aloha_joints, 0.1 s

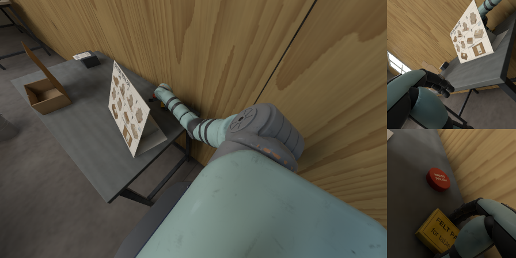R joints 35 18 17 58 7 -75 61, 574 -457 812, 0 0 -100, 66 -75 0, 70, tips 13 -2 105, 17 81 105, 3 81 105. L joints -23 16 26 134 101 -86 -24, 289 292 936, 32 -27 -91, -70 58 -42, 59, tips 13 -3 104, 18 -75 105, 4 -75 105. Torso joints 309. Base. Head -52 53. Camera 69 -58 1428, 33 -47 -82, -78 -62 5
[-0.401, 0.286, 0.453, 2.337, 1.767, -1.507, -0.424, 0.74, 0.013, -0.003, 0.104, 0.018, -0.075, 0.105, 0.004, -0.075, 0.105, 0.610, 0.317, 0.298, 1.018, 0.118, -1.302, 1.056, 0.87, 0.013, -0.002, 0.105, 0.017, 0.081, 0.105, 0.003, 0.081, 0.105, 0.309, 0.000, 0.000, 0.000, -0.901, 0.920]

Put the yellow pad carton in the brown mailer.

[-0.401, 0.286, 0.453, 2.337, 1.767, -1.507, -0.423, 0.74, 0.013, -0.003, 0.104, 0.018, -0.076, 0.105, 0.004, -0.075, 0.105, 0.611, 0.318, 0.299, 1.016, 0.119, -1.301, 1.056, 0.78, 0.013, 0.002, 0.105, 0.017, 0.076, 0.105, 0.003, 0.075, 0.105, 0.309, 0.000, 0.000, 0.000, -0.900, 0.920]
